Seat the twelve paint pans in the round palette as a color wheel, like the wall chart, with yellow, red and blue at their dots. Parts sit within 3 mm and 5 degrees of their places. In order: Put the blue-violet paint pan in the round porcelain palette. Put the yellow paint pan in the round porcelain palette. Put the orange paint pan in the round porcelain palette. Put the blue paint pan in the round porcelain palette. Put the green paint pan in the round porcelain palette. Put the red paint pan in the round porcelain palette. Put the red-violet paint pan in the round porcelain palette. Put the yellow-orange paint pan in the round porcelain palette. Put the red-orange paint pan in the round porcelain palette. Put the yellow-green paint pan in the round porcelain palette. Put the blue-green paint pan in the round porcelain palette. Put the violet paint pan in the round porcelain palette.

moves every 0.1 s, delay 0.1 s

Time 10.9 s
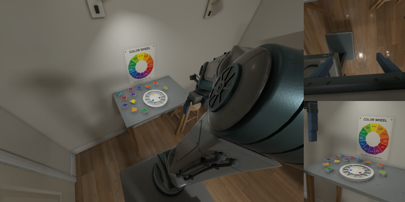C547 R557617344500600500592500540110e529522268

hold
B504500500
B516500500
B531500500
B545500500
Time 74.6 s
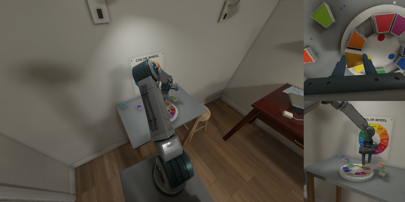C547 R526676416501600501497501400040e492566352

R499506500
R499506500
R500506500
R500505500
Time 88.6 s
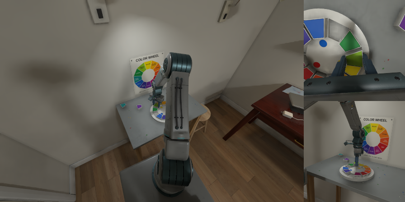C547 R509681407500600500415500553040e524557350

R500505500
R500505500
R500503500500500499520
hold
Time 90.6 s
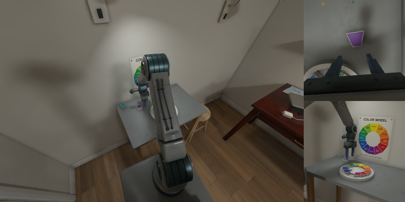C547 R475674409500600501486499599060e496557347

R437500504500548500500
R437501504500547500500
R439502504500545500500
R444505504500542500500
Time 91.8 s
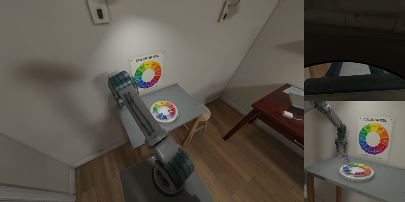C547 R435677412500600501578499562060e467574343

hold
hold
R501506500
R501513500
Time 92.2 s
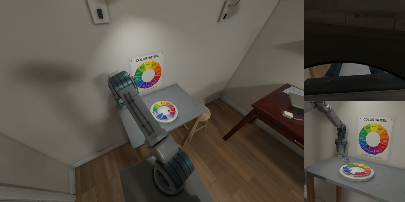C547 R435678412500600501578499562060e467574343

R501517500500501500500
R500515500
R500510500
R500505500
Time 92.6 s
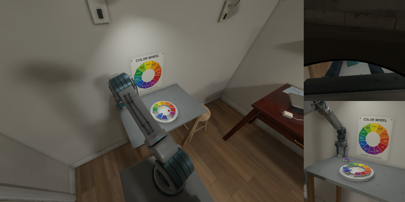C547 R435684412500600501579499561060e466577345

hold
hold
R500500500500500500473
hold
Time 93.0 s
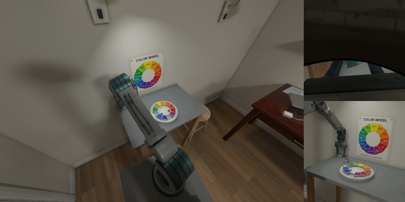C547 R435685412500600501579499561042e466578345

hold
hold
hold
hold
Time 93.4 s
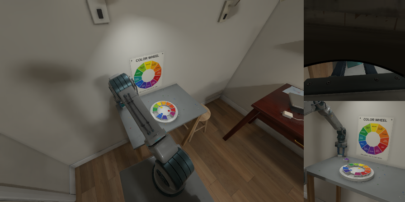C547 R435685412500600501579499561040e466578345

R500491500500500500504
R502482500
R510475497
R522475493500501500500
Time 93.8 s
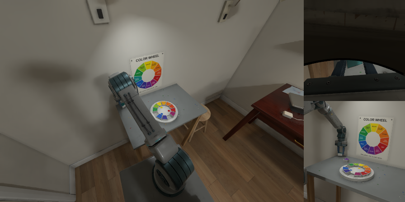C547 R437679411500600501579499561040e468573343

R537479488500503500500
R550486483500504500500
R559494480499504500500e524469490
R562498479499504500500
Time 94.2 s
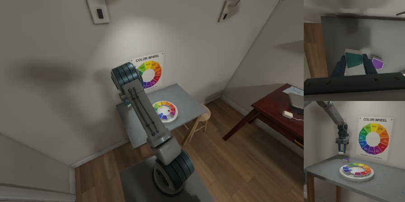C547 R456673405500600501582500558040e476559339

R563500479500504499500
R563499479500504499500
R563499479500504500500
R562500480499505500500
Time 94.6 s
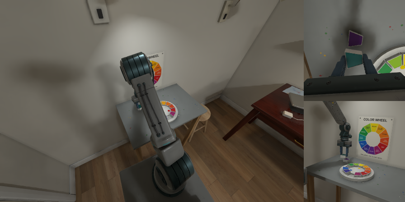C547 R482673396500600501585499553040e489550336

R560502480499505500500
R555504481500504499500
R544506485
R531507490500502500500
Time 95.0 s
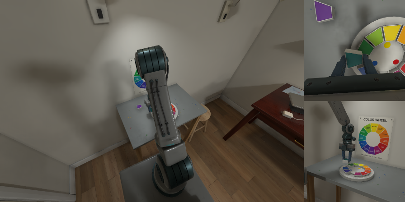C547 R504674389500600501588499548040e500545336

R516505495
hold
hold
hold
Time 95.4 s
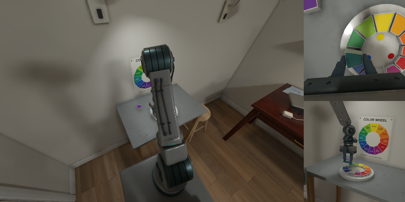C547 R508676388500600501588500547040e503545337

R500501500
R500503500
R499504500
R499505501
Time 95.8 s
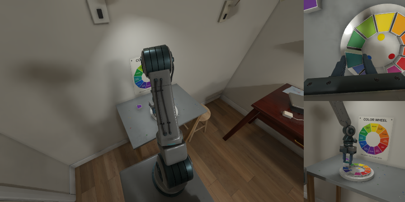C547 R508676388500600501588500547040e503545337

R500506500
R500506500
R500506500
R500506500
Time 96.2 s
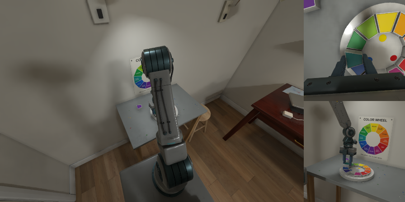C547 R508679388500600501588500547040e503547339

R500506500
R500505500
R500505500
R500506500
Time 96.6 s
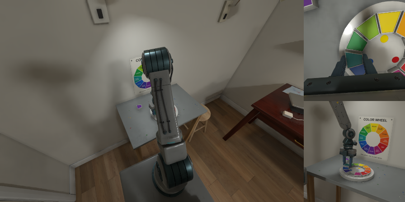C547 R508681388500600501588500547040e503549341

R500505500
R500503500500500500520
hold
hold
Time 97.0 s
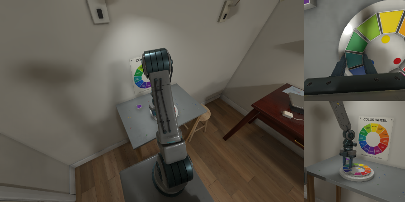C547 R508683388500600501588500547060e503550342

R500500500
hold
hold
R500491500
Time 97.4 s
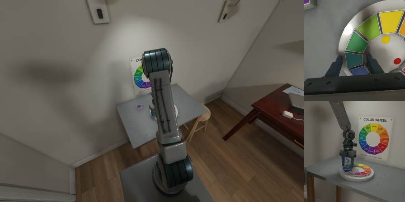C547 R508683388500600501588500547060e503550342

R499483500
R492481504
R483485509500502500500
R471490517500503500500
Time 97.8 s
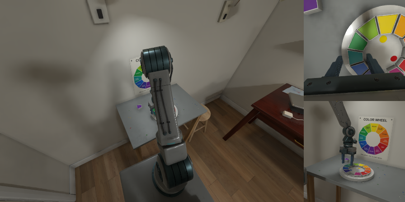C547 R505676389500600501589500546060e501546338

R461493522500504500500
R455497525499504499500
R452500526500504500500e468518506
R453503525500504500500
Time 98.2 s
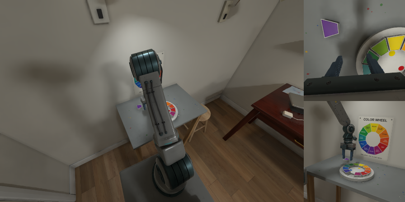C547 R487675399500600500591500541060e490552339

R456504524500504500500
R466507519500503500500
R476508513501502500500
R489506506
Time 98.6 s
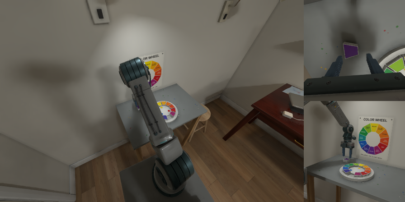C547 R474677406501600500593499537060e482558341

R496502502
R500500501500500501500
hold
hold
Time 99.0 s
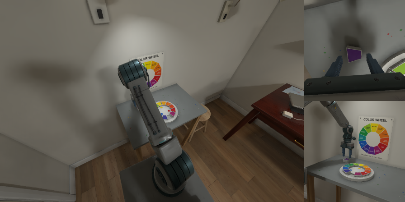C547 R471678408500600501593500537060e480561342

R500506500
R500513500
R500516500
R500515499
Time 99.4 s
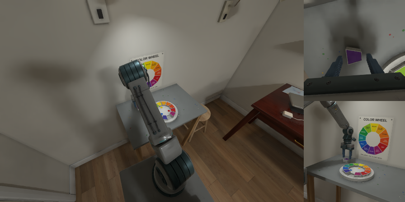C547 R471682408500600500593500537060e480563344

R500510499
R501505500
hold
hold
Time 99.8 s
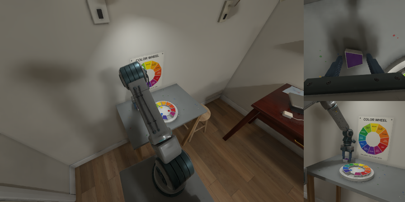C547 R471685408500600501593500537060e480565345

R500500500500500500473
hold
hold
hold
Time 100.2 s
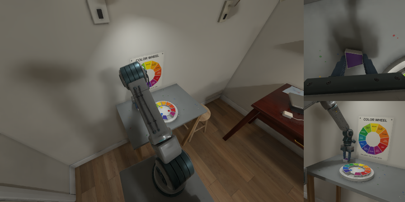C547 R471685408500600501593500537040e480565345

hold
hold
R500491500500500500504
R501482499500499500500
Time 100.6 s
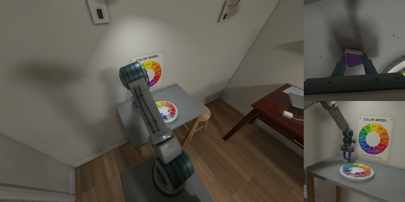C547 R471684408500600501593500537040e480564345

R509475496500494500500
R519475492500486500500
R532480486500475500500
R543487481500467500500
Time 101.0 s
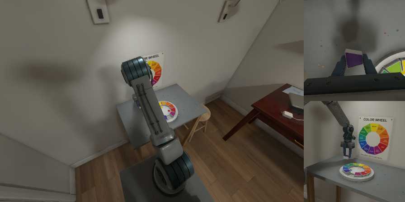C547 R479674405500600501584499554040e487555341

R550494477499462500500
R553498476499459500500
R554499476500458500500
R554499475500458500500
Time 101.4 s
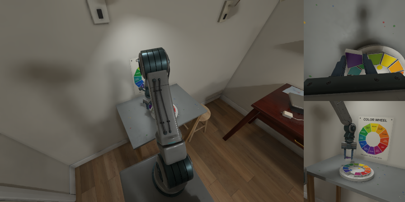C547 R500673395500600500541500591040e505547339

R554499475500458500500
R553500476500458499500
R552502477500460499500e538493491
R548504478500463500500e535496492
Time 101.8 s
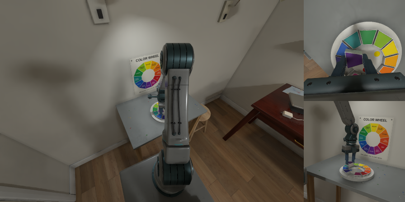C547 R522673385501600500483500599040e522542335

R537506483500471500500e530499495
R526507488500479500500e522502498
R513506494500489500500
hold
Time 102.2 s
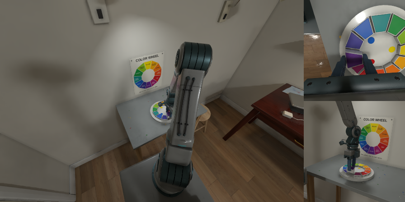C547 R534676379500600500453500588040e532542334

hold
hold
R500501501
R500503501
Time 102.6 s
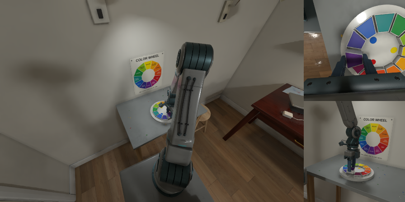C547 R534676379500600500453500588040e532542334

R500505500
R500506500500499500500
R500506500
R500506500
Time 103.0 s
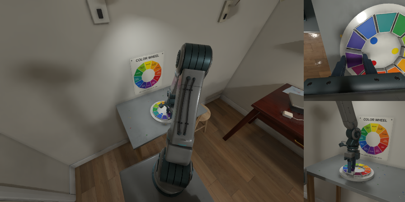C547 R534678380500600500452500588040e532543336

R500506500
R500505499
R500505500
R500506500
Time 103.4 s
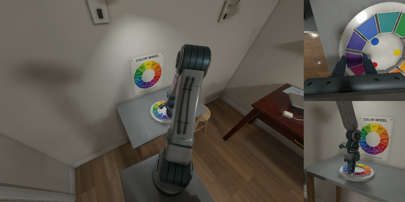C547 R534680379500600500452500588040e532545337

R500506500
R500505500
R500504500500500500520
hold
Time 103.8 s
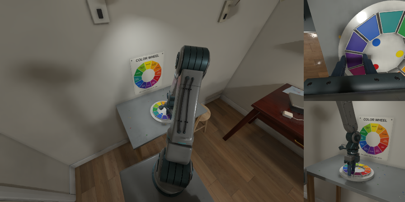C547 R534683380500600500452500588045e533546339

hold
hold
hold
hold
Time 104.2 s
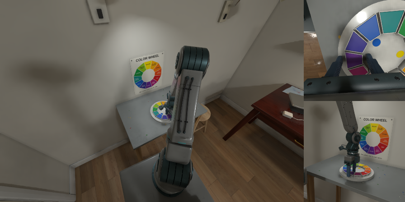C547 R534683380500600500452500588060e533546339

R500491500500500500540
R500483501500500500540
R501479505500500500540
R502480511500500500520
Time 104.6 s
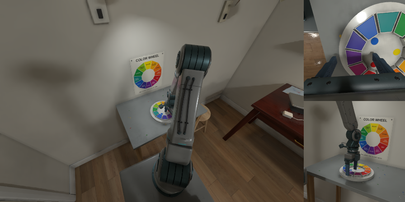C547 R535678380500600500452500588100e533543336

R503473519
R503464525
R504457530
R504456532
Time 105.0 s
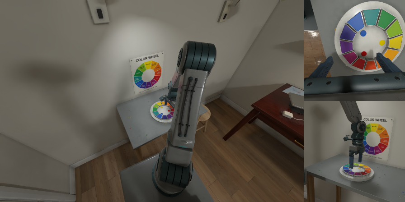C547 R536664390501600500452500588110e533540331

R505457531
R504460528
R503468522
R502478516
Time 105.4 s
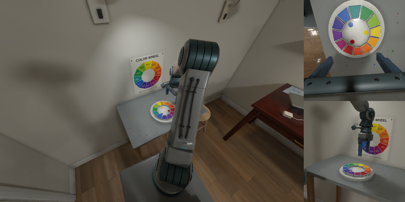C547 R538647401501600500453500588110e533539329

R501489508
hold
hold
R500500500
